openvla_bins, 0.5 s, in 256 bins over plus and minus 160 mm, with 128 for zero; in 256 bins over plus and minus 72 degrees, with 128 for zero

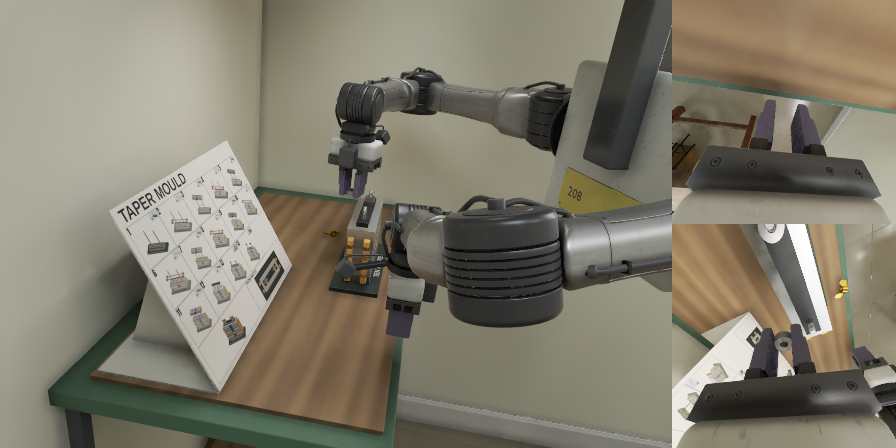R 33 -72 1069, -9 92 38, 90 24 -36, 19. L 105 165 867, -10 92 39, 18 -37 91, 23. Base. Camera 542, 8 -92 -38

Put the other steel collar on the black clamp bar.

146 140 116 128 127 127 23 128 128 128 128 128 128 62 128 128 128
